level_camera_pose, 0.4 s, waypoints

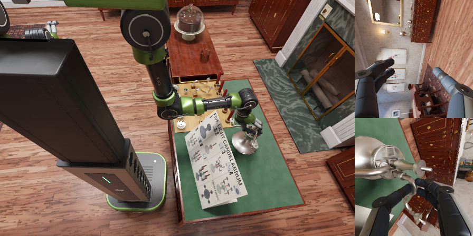R 427 819 435, 68 66 -30, 64 -74 -18, 4, tips 0 -11 145, 12 10 146, -12 11 146. L -610 585 884, -22 18 96, 3 98 -18, 80, tips 0 49 146, 12 -48 147, -12 -48 147. Base. Camera 1817, 2 85 53, 100 -2 0
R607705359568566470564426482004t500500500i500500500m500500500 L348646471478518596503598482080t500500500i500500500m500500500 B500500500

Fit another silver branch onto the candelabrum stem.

R607707359568566470564426482000t500518492i500484493m500484493 L348646471478518596504598482080
